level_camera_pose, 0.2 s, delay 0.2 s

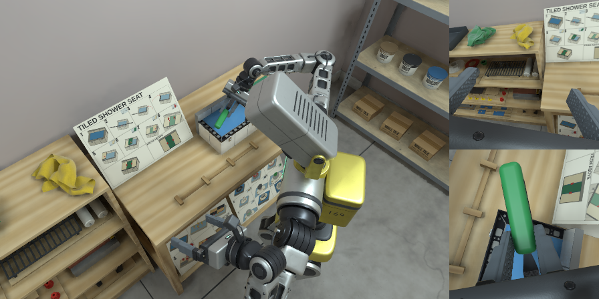R 8 984 917, -49 81 -32, -85 -37 36, 25. L -72 766 322, -78 37 50, 62 41 67, 110. Base. Camera 1196, 0 80 60, 100 0 0
R502746479451581468415463536025 L482691331422537550562541567110 B500500500

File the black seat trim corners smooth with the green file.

R525746487448578464415451519000 L482691330422537550562541567110
